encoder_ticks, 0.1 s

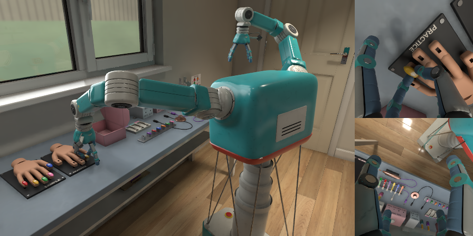R joints 126 68 -68 109 133 -106 -12, 328 -187 372, 0 0 -100, 0 100 0, 126, tips 0 -73 123, 72 0 123, 0 72 123, -72 0 123. L joints 58 110 -79 94 107 -56 -76, 369 643 45, 14 5 -99, -32 95 0, 6, tips 0 10 123, 75 0 122, 0 -9 122, -76 0 122. Torso joints 302. Base. Camera -557 834 560, 76 -53 -37, -57 -82 0
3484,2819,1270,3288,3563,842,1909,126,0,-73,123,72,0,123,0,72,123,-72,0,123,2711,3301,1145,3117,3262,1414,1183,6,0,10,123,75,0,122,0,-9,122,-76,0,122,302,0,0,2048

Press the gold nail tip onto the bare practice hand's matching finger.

3485,2816,1269,3285,3562,841,1909,126,0,-73,123,72,0,123,0,72,123,-72,0,123,2705,3293,1139,3113,3263,1420,1182,0,0,-9,111,76,0,122,0,16,104,-76,0,121,301,0,0,2048
